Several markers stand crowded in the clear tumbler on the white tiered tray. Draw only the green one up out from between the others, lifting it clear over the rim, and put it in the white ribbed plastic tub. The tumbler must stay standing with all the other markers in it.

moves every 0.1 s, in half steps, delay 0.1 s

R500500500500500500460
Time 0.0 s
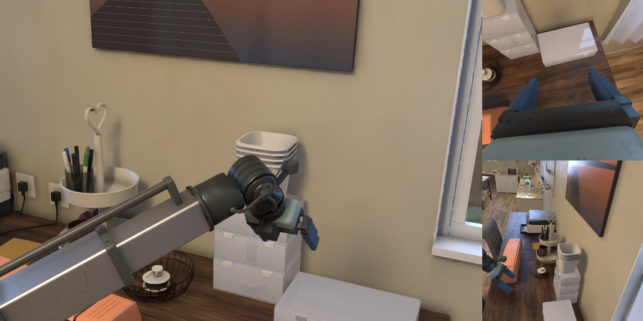C519 R528632505537575555588492452094e486598464

R489500510497496498460
R469498525493488493460
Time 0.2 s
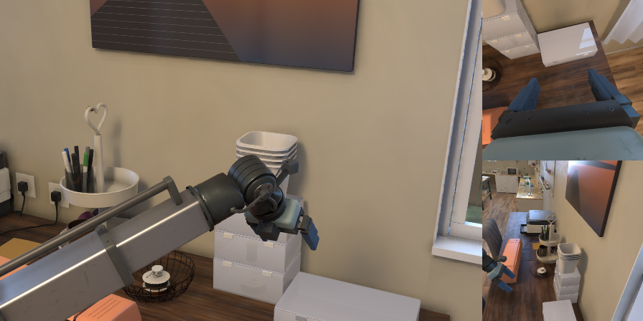C519 R527632506537575554588491453094e485598464

R449496541489480488500
R437496549485474483500
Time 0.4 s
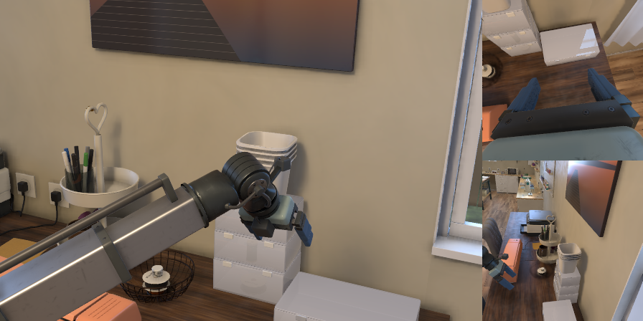C519 R522632510536576554590486460084e481597468

R431494555484470480460
R428494558484470480460
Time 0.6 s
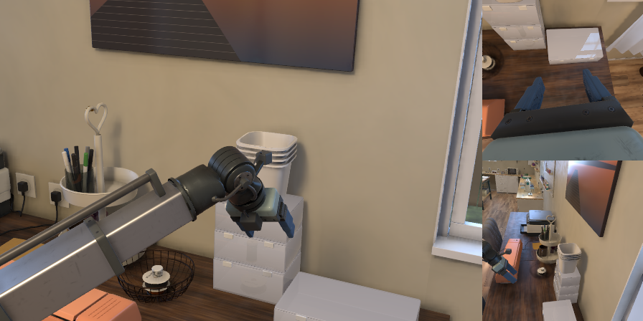C519 R515631516536577553593477471066e474597473

R431494558486470481460
R428494558486470481465
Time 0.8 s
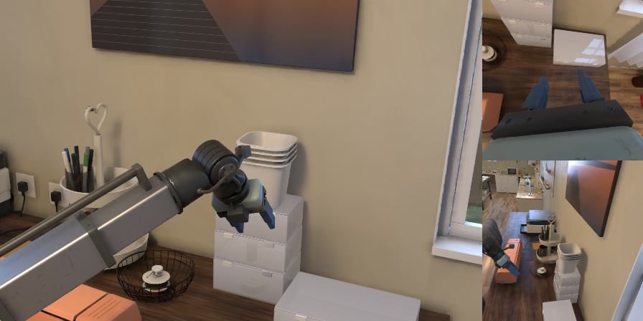C519 R509631520536577553593471479053e471596476

R429494557486470481500
R428494558484470480500
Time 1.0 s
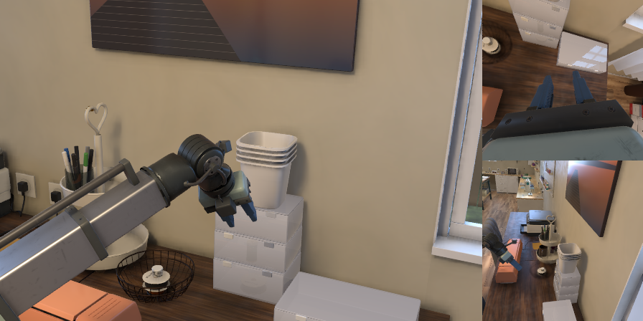C519 R502630526535577553593464491035e465596481

R428494558486470481500
R428494558487470480500
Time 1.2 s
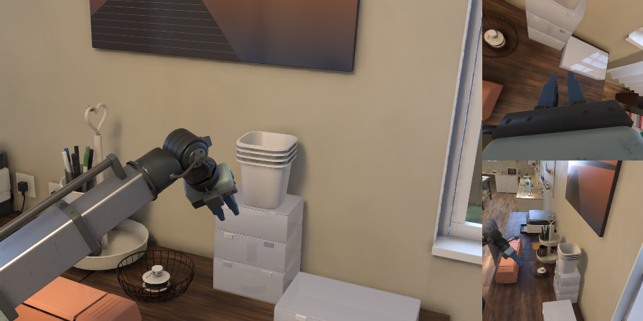C519 R494629532536578552590457503022e458595486

R428494558487470480500
R431492558487470480500
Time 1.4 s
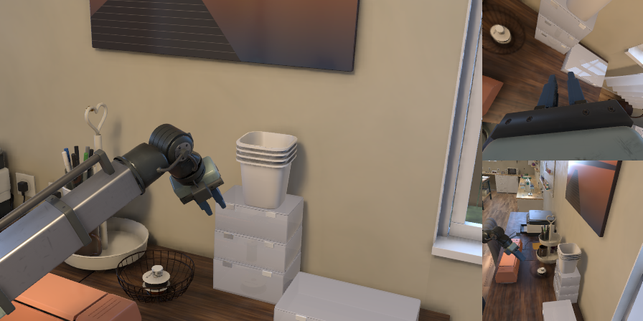C519 R487629538536577552586450515022e451595491

R432492556487470480500
R429492557487470480500
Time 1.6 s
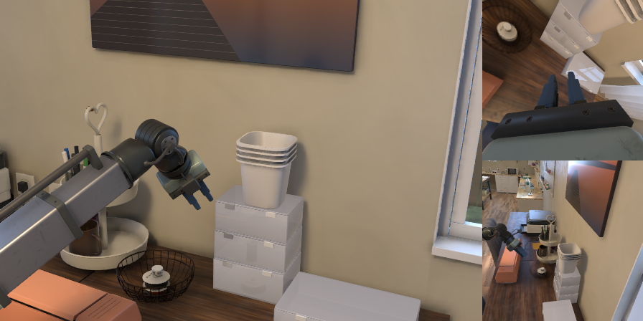C519 R480628544536577552579445526022e445594497

R429494557487470480500
R429494557489470481500
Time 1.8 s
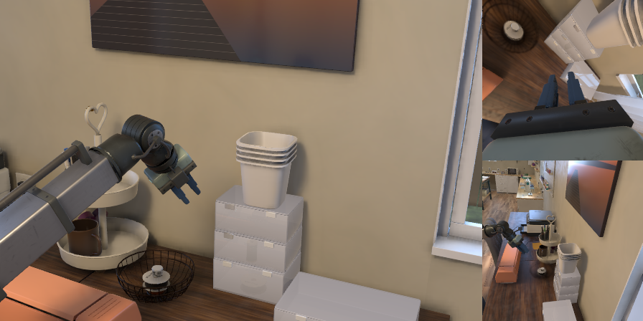C519 R470627552536577552569440540022e435593504

R429494557489470481500
R429492557487470480500
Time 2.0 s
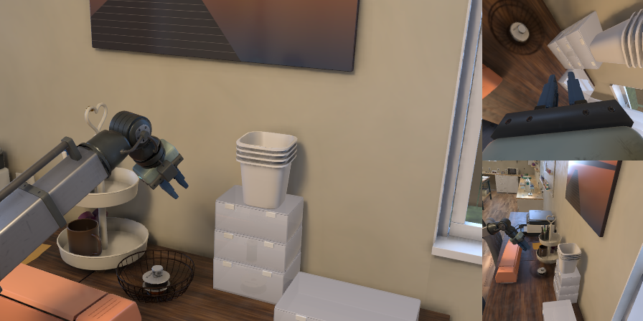C519 R463626558536577553560437550022e429593509

R429492557487470480500
R429492557487470480500
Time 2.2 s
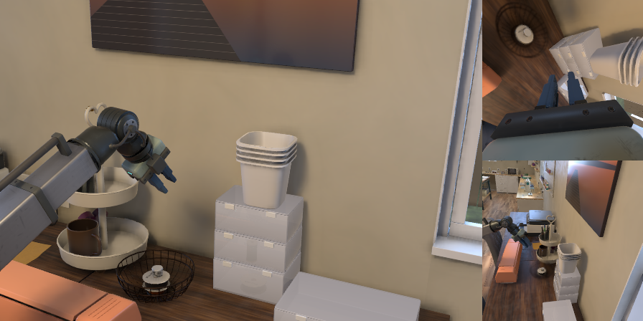C519 R457626562536577553552436557022e425592512

R429492557487470480500
R427490557487468480500
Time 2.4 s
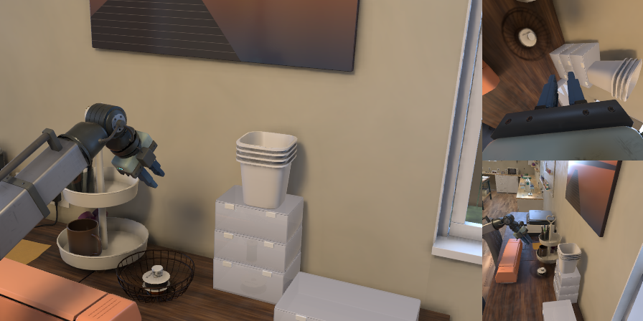C519 R450625568536576553541436565022e419592517

R428490555486470481500
R428492555486470481500
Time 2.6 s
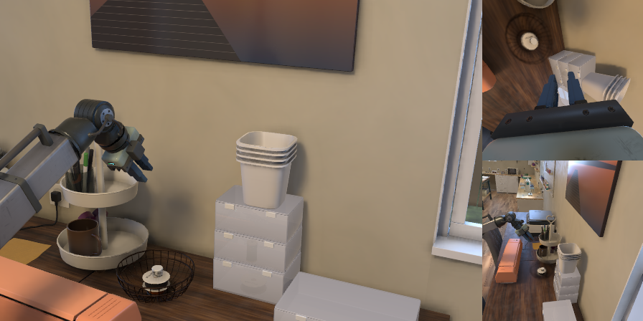C519 R441624575536577553525437573022e410590524

R428492555487470480500
R428490555487470480500
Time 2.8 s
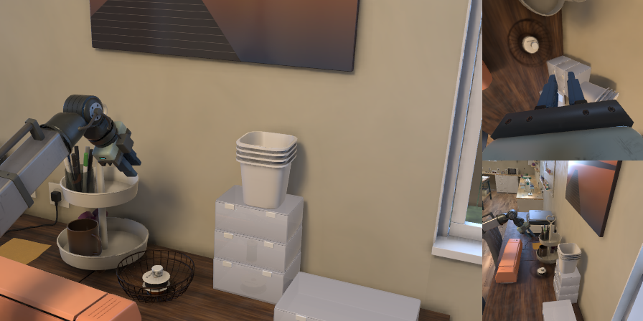C519 R435623580535577553515439578022e407590527

R428488555487470480500
R425488556487470480500
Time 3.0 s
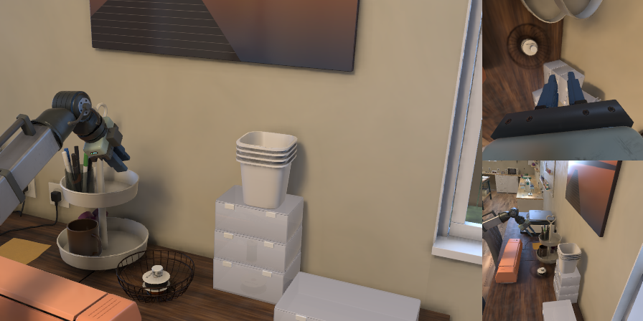C519 R427622585536577554502442581022e400589532

R425490556485470478500
R426490554485472478500
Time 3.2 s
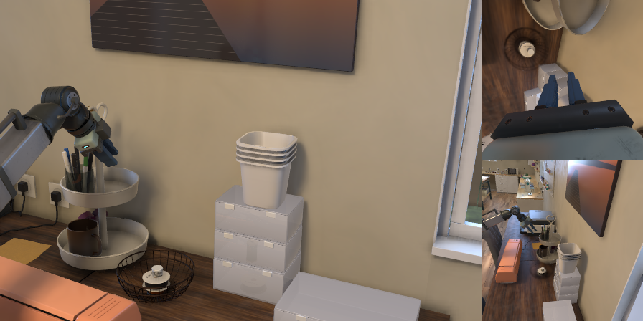C519 R418620593536576554486448584022e390587540

R424488558485470478500
R426488554486472481500
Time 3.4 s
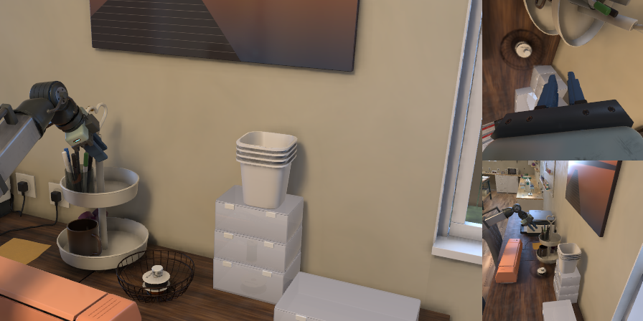C519 R410619598536576553473454585022e383586546

R424488558486470481500
R422488557485470478500
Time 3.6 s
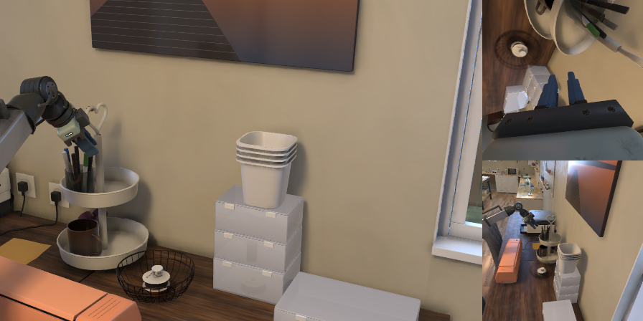C519 R402618604536577553461461583022e376584552

R424492560485470478500
R425496563485472478500
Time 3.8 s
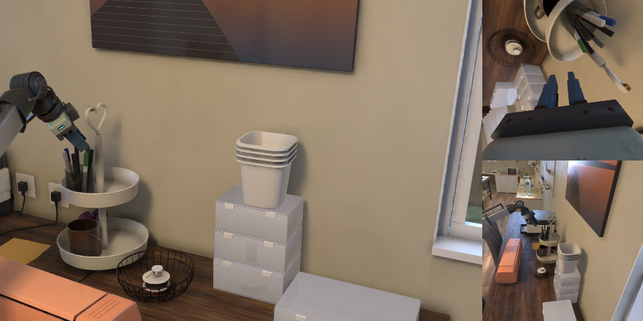C519 R394617610537577553450469581022e369583558

R445508562486476481500
R472524553488480482500
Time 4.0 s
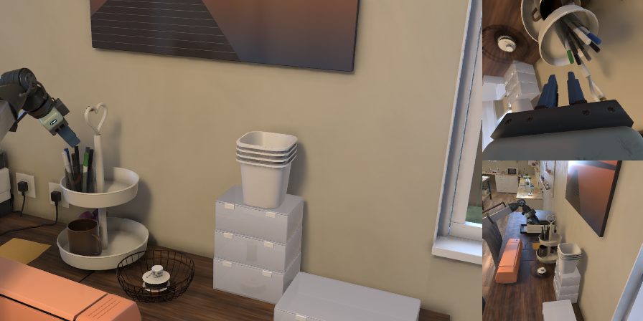C519 R388617616537577552442475578022e366583561

R491528539492486487500
hold
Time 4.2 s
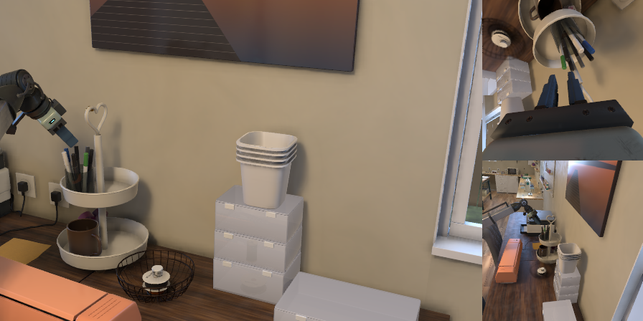C519 R386621622539577551435483574022e361586569

hold
R500498500500500500500
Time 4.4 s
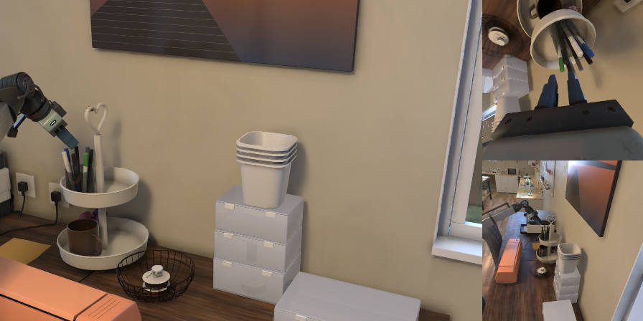C519 R386621622539577551435484574022e361587570

R500500500
R507510507
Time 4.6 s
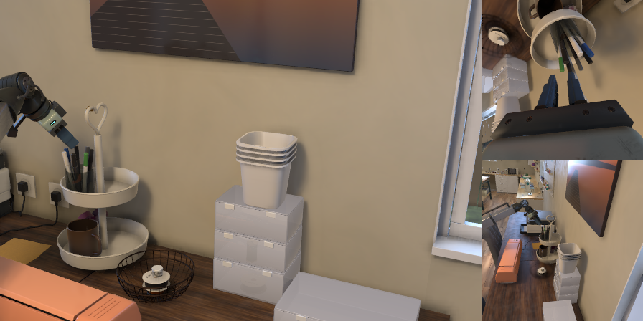C519 R386621622539577551435484574022e361586570

R518528519
R526540529
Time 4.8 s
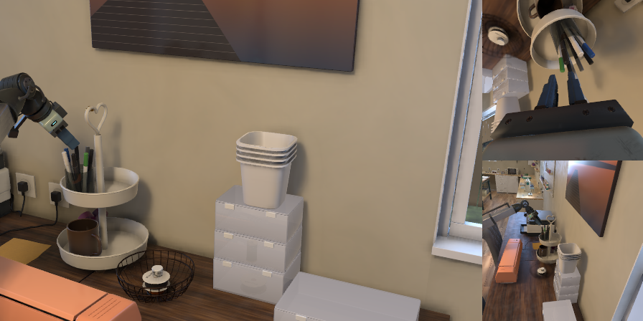C519 R387622623539577551435484574022e362587570

R526540529
R520534525
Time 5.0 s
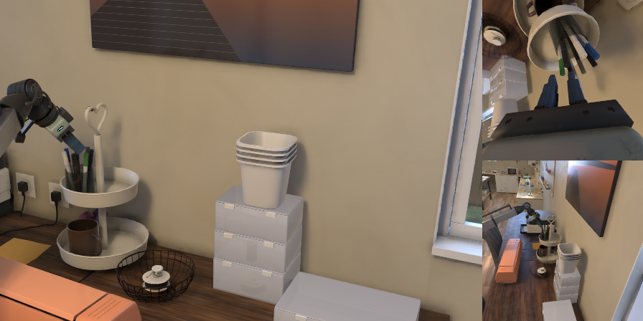C519 R390627626539577551435484574022e364591573

R516528520
R512524515
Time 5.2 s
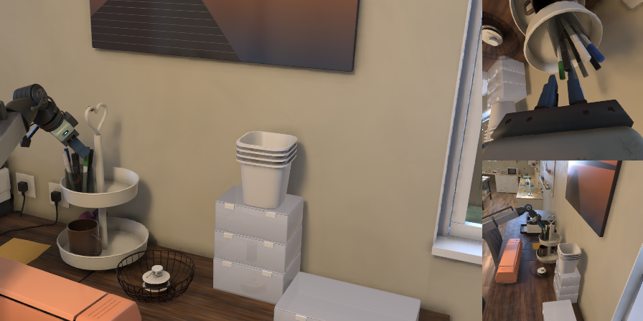C519 R392631629539577551435484574022e367595576

R510520514
R506512509
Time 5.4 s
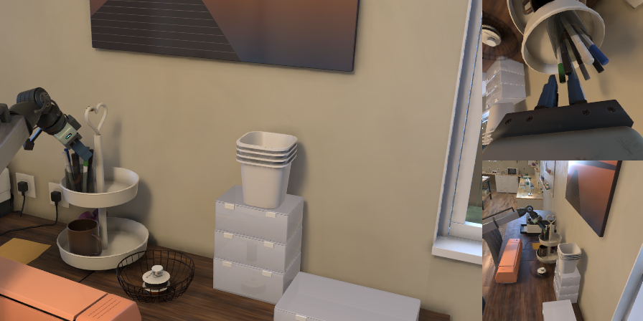C519 R393632630539577551435484574022e367596577

R503504502
hold
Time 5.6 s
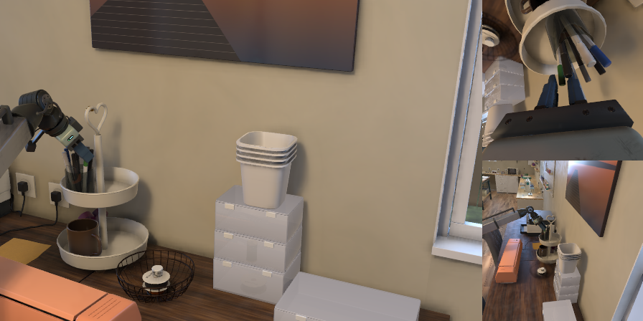C519 R394634631539577551435484574022e368598578

hold
R500500500500500500478
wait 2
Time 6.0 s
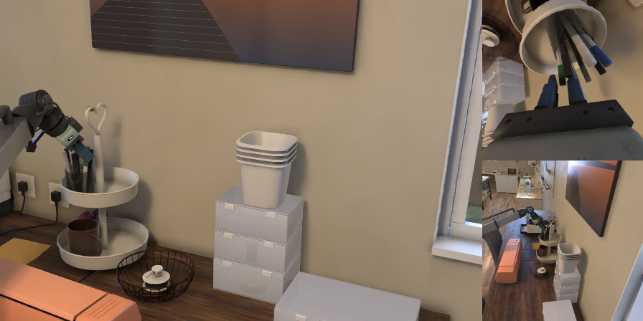C519 R394634631539577551435484574022e368598578

hold
hold
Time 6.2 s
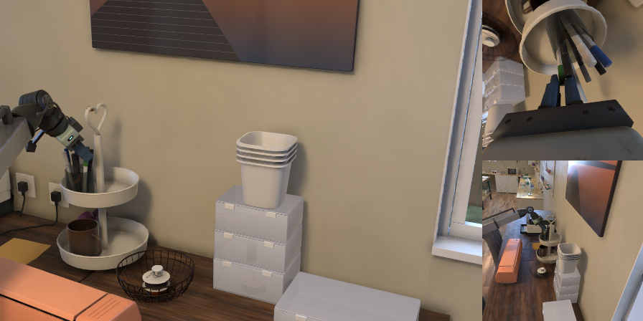C519 R394634631539577551435484574011e368598578

hold
hold
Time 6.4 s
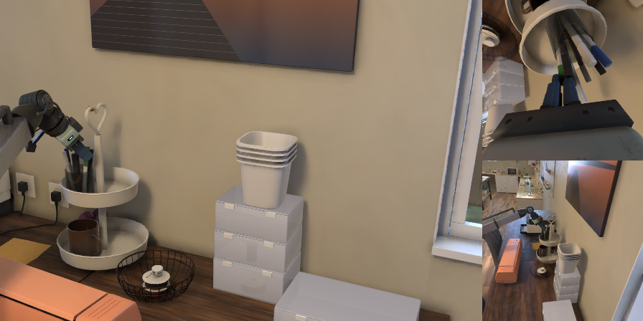C519 R394634631539577551435484574010e368598578

R501490498502500501500
R502476497504500501500
R502460494508500498500
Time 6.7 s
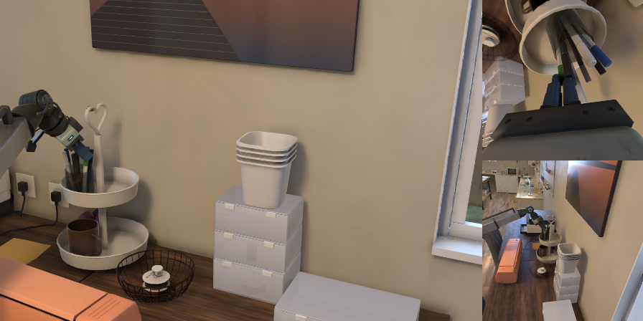C519 R394633631539576552435483574010e368597578

R500450488511500498500
R501434477517500497500
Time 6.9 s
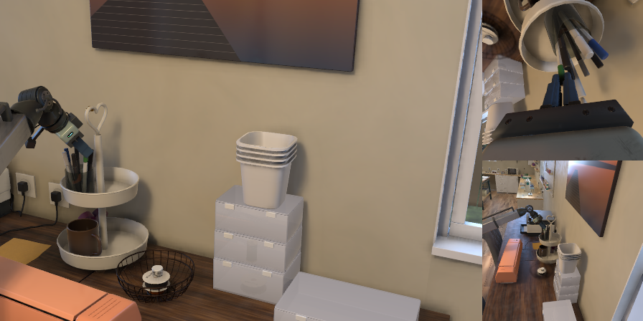C519 R394629630539575554435481573010e368594576

R504416464524500496500
R510402459518500498500
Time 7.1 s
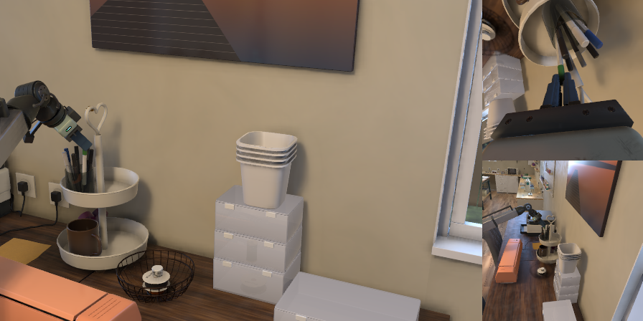C519 R394622628540572558435478572010e368590572

R518394462510502499500
R537404469500502500500
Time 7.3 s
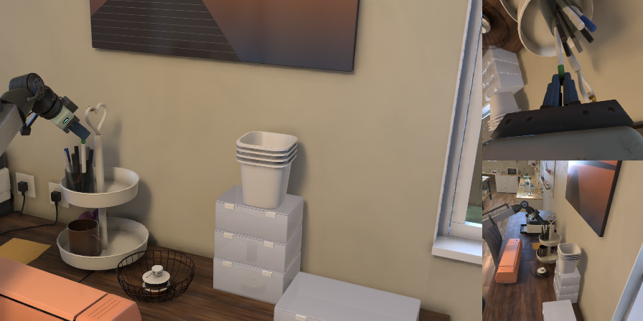C519 R395612624540566563434473570010e369584565

R560416470494502498500
R584430474492502497500
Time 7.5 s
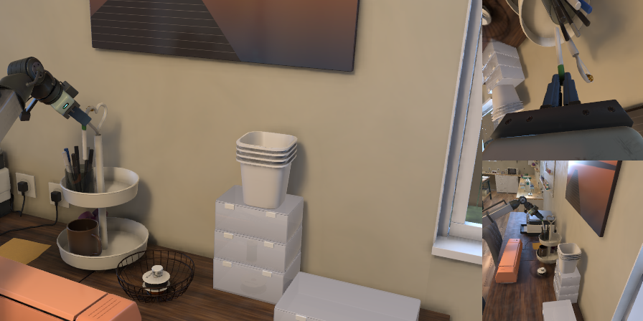C519 R398602620541566563435473571010e371575562

R598444478492504497500
R605458483491504499500
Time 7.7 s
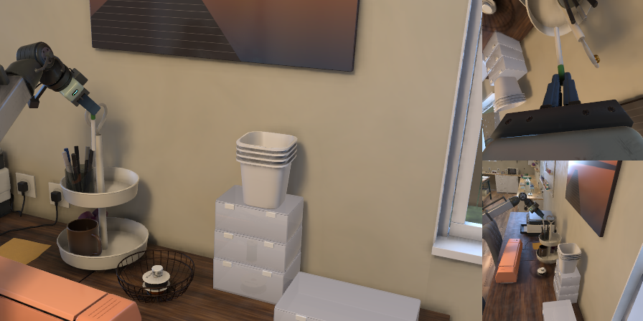C519 R407594617542568561435475572010e378567561

R607462482491504499500
R607464482491504499500
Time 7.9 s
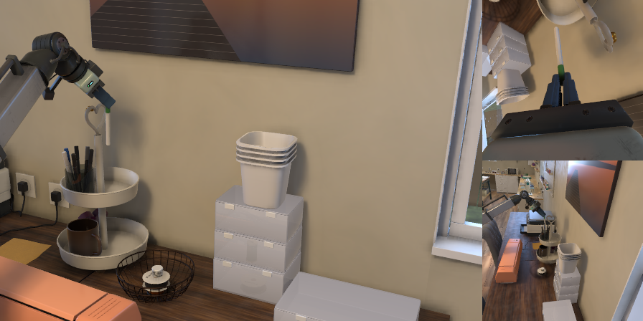C519 R421588615543570557436478574010e392560561

R610468481489504498500
R610470481489504498500
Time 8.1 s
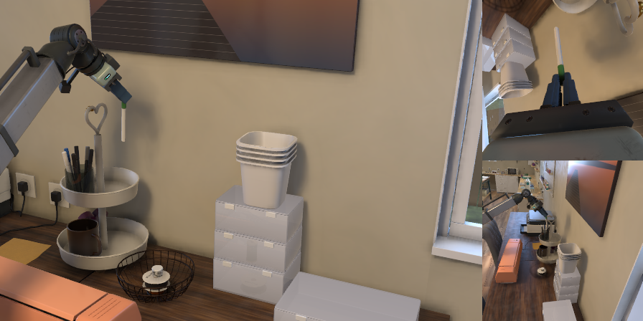C519 R429586613544571555437480575010e397557561

R611472480489504498500
R611472480489504498500
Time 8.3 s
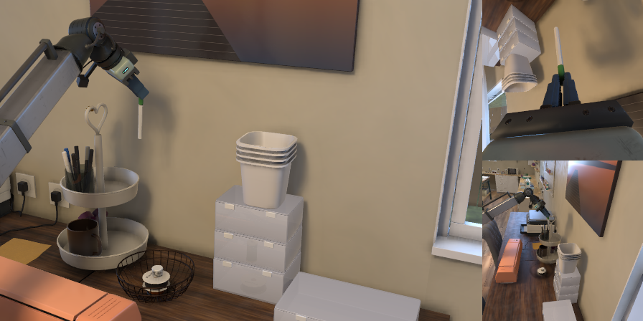C519 R443582611545573551438485577010e412552562

R613474481489504498500
R613474481491504499500
